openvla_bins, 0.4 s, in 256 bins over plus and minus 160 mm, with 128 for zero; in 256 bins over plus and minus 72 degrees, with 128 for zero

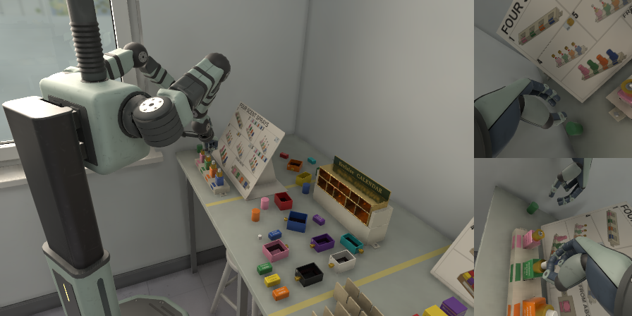R -121 -15 1369, -2 88 47, 34 -43 84, 0, tips 14 33 89, 17 41 90, 5 36 60, -8 34 53. L -159 -126 1508, -2 89 45, -91 18 -39, 22, tips 12 -22 104, 20 -57 106, 5 -57 105, -8 -33 56. Base. Camera 708, 2 -89 -46

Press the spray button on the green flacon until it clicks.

128 130 129 128 128 128 0 128 128 128 128 128 128 128 128 125 128 128 126 128 128 128 128 128 128 70 128 128 128 128 128 128 128 128 128 128 128 128 128 128 128
